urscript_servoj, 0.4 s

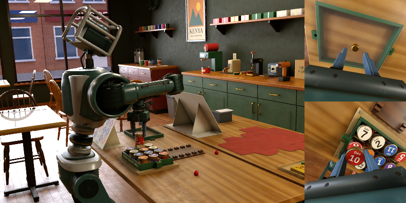R joints 93 -7 -105 99 -89 74 59, 299 113 133, -1 1 -100, 71 -70 -2, 46. L joints 92 60 -120 64 -75 66 1, 492 510 76, -1 0 -100, 2 -100 0, 42. Torso joints 433. Base. Camera -385 -1510 621, 42 89 -18, 90 -44 -4
servoj([1.6216, -0.1139, -1.8242, 1.7191, -1.5469, 1.2949, 1.0295]) # right
rq_move(149) # right
servoj([1.6095, 1.0522, -2.1008, 1.1090, -1.3121, 1.1473, 0.0189]) # left
rq_move(157) # left
set_torso([0.433])
set_base([0.000, 0.000, 0.0000])

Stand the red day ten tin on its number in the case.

servoj([1.6013, -0.1195, -1.8560, 1.7251, -1.5867, 1.2692, 1.0416]) # right
rq_move(158) # right
servoj([1.5665, 1.0272, -2.0946, 1.0669, -1.2959, 1.1202, 0.0089]) # left
